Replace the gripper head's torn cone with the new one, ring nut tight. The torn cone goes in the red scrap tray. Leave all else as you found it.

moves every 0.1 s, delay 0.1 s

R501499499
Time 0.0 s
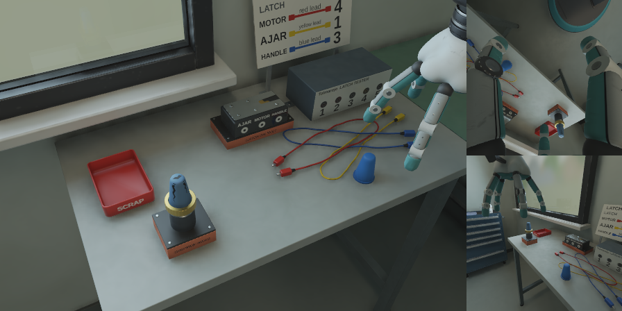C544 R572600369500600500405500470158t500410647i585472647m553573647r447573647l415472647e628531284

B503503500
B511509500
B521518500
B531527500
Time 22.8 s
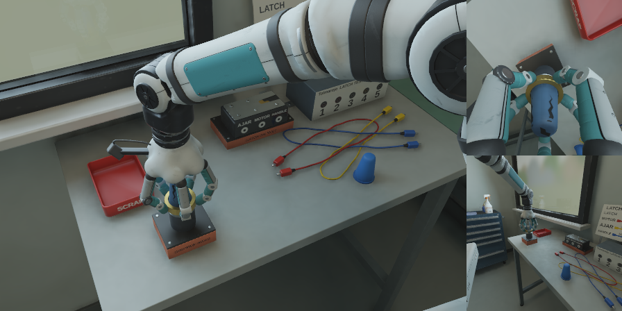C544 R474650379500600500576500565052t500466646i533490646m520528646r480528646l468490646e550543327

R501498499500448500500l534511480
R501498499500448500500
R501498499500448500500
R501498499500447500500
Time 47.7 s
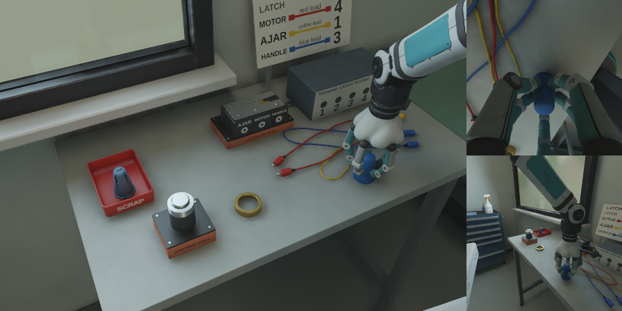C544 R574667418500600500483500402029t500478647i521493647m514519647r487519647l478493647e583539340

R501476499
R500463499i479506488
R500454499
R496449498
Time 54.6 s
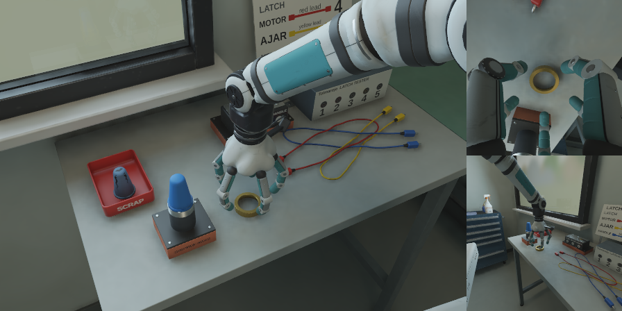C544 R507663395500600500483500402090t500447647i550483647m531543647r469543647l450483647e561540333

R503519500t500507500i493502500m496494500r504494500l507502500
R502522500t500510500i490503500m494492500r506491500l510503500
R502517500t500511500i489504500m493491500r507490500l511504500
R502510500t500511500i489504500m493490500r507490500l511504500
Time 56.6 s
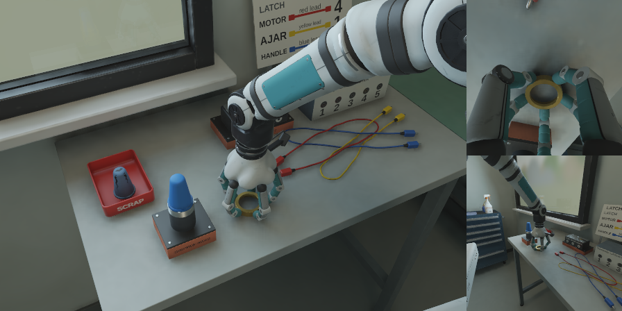C544 R507672396500600500483500402052t500466646i532490645m520527645r480528646l467489646e558543337

R501461499500498500500
R501453500500495500500m478473481l535511480
R500447500500491500500
R500446499500487500500
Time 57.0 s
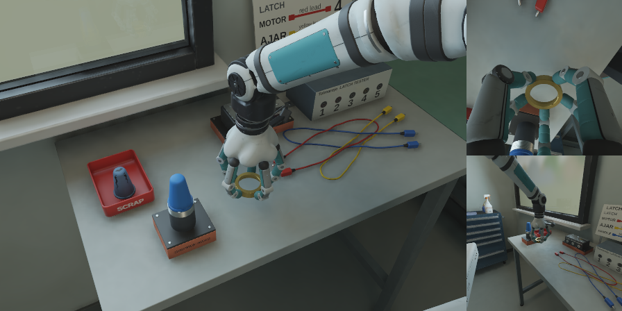C544 R507655396499600500488500401052t500466646i532490645m520527645r480528646l467489646e563539331

R496446497500486500500
R491448494500486500500
R481453489499485499500
R472462484499485499500
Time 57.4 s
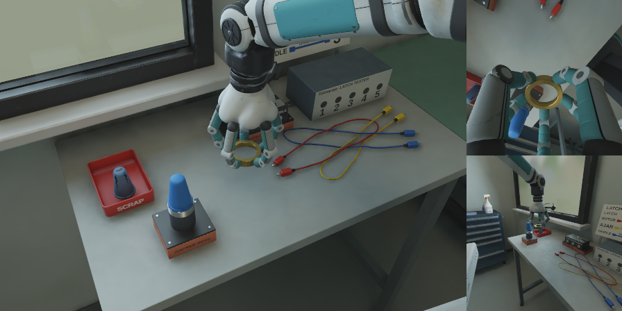C544 R504632394499600501509501400052t500466646i532490645m520527645r480528646l467489646e569535323

R463476479500486500500
R457489476500486501500
R455497475499487500500i467509481r521470479
R459503476499489500500
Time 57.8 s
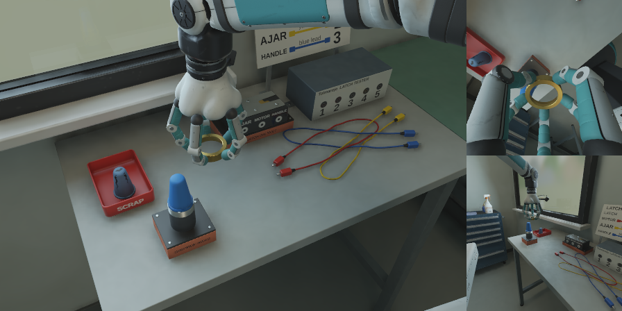C544 R487624385500600500530500405052t500466646i532490645m520527645r480528646l467489646e564536322

R470511482500494501500
R482516489500498501500
R493511495
hold
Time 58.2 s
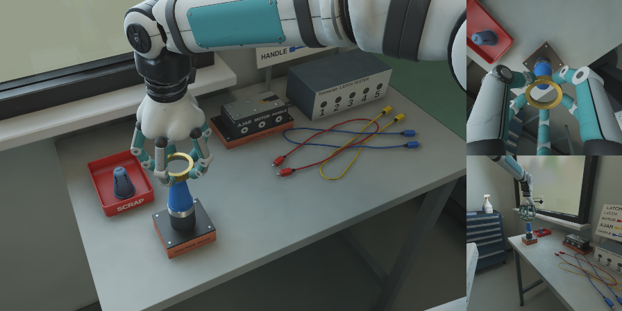C544 R474629379500600500538500407052t500466646i532490645m520527645r480528646l467489646e556539323

hold
hold
R501508500
R501518500
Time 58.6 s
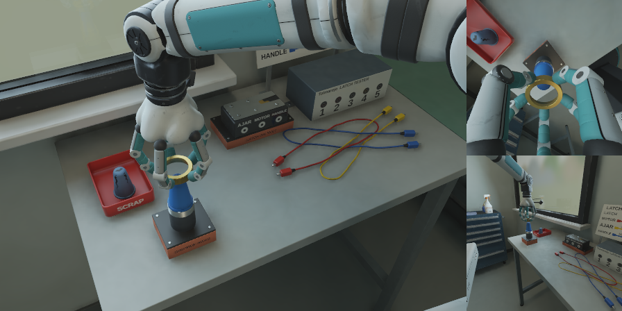C544 R474629379500600500538500407052t500466646i532490645m520527645r480528646l467489646e556539323

R501524500
R501525500i467508481m478473481l534513479
R501525500
R502523499
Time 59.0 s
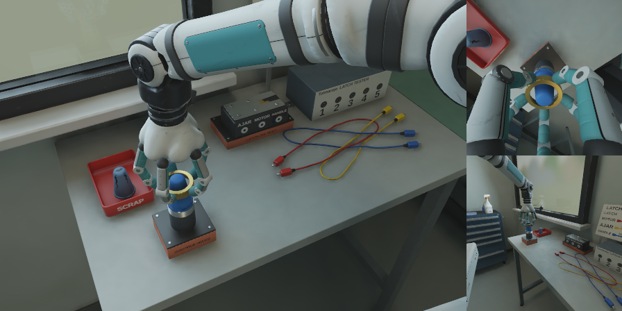C544 R474640379500600500538500407052t500466646i532490645m520527645r480528646l467489646e553541325

R502517499
R501511499
R501508499
R501507499
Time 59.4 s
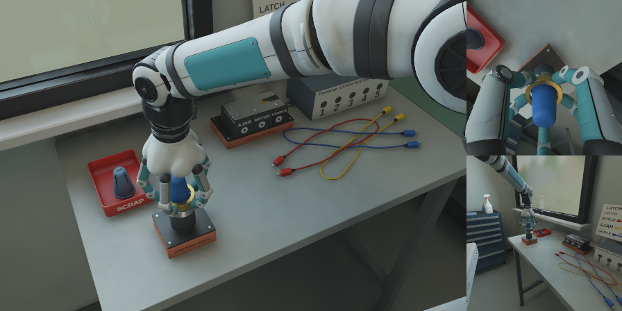C544 R474648379500600500538500407052t500466646i532490645m520527645r480528646l467490646e551542327

hold
R501500500m477474481r520469479l535511480
hold
hold
R501499500500511500500
